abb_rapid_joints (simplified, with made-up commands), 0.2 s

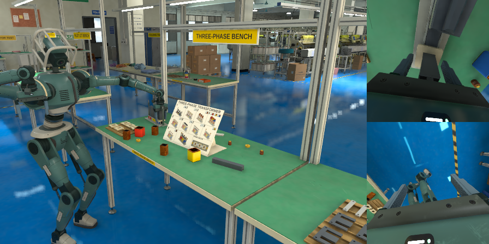R joints 49 115 -26 125 -61 101 -123, 246 -420 1123, 0 1 -100, -57 -82 -1, 110. L joints 89 53 -116 47 -71 69 -48, 526 531 852, 1 0 -100, 62 78 0, 71. Torso joints 397. Base. Camera 1385 -1452 1506, -30 90 -30, 95 32 0
T_ROB_R: MoveAbsJ [49.3,114.8,-26.1,124.7,-61.1,100.9,-123.3], v10, fine, tool0;
T_ROB_R: g_MoveTo 110.0;
T_ROB_L: MoveAbsJ [88.6,53.5,-116.4,47.4,-70.8,69.2,-48.0], v10, fine, tool0;
T_ROB_L: g_MoveTo 71.3;
Set_torso [397.0];
Set_base [0.0,0.0,0.0];

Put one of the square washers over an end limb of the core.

T_ROB_R: MoveAbsJ [49.3,114.7,-26.0,124.6,-61.1,101.0,-123.3], v10, fine, tool0;
T_ROB_L: MoveAbsJ [89.1,53.6,-116.4,47.6,-71.0,69.7,-48.0], v20, fine, tool0;
Set_base [0.0,-0.2,0.0];
